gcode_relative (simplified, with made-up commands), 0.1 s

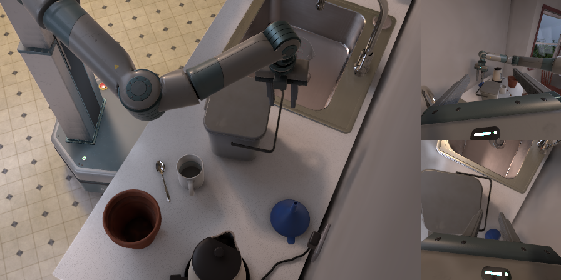R 734 -368 239, 12 1 -99, 99 -8 12, 46. L 539 54 515, 21 -98 -7, -96 -22 18, 128. Camera 644 -1118 1390, -7 47 -88, 99 12 -2

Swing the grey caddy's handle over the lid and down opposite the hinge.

T1 G91 G1 X0.0 Y0.1 Z0.0
